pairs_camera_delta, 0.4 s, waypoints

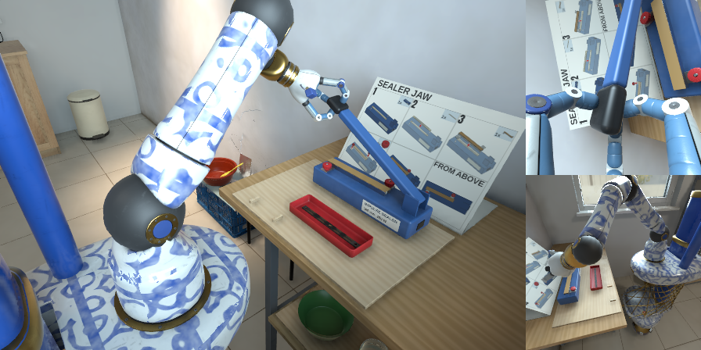R 200 -179 939, 84 45 31, -51 45 73, 20, tips 0 -27 133, 10 9 131, -10 9 131. Base. Camera 1355, -1 -84 -54

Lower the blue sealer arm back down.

position x=-18 y=+68 z=+72 rotation rx=-15.2 ry=+5.9 rz=-9.5 grip=-15 thumb thumb_x=+0 thumb_y=+5 thumb_z=-3 index index_x=-3 index_y=-5 index_z=-3 middle middle_x=+3 middle_y=-4 middle_z=-3 | base forward=+0 left=+0 turn_left=+0.0
